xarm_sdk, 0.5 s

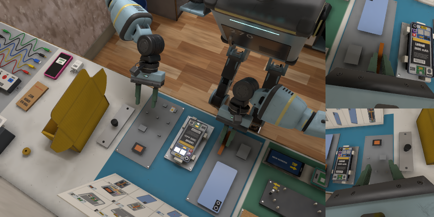R 515 -242 961, 63 15 -76, 23 -97 0, 50. L 486 62 875, 63 0 -78, 0 -100 0, 14. Base. Camera 882 154 1836, -37 -33 -87, -50 86 -11
right.set_servo_cartesian([515.1, -242.3, 960.9, 180.0, -40.2, 13.0])
right.set_gripper_position(383)
left.set_servo_cartesian([486.1, 61.7, 875.2, -179.9, -38.7, -0.1])
left.set_gripper_position(108)
base.move(0.0, 0.0, 0.0)

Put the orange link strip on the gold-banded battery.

right.set_servo_cartesian([515.1, -242.3, 960.9, 179.9, -40.2, 12.9])
left.set_servo_cartesian([487.0, 59.8, 892.3, -180.0, -38.8, -0.1])
left.set_gripper_position(67)
base.move(-0.1, -0.1, 0.0)
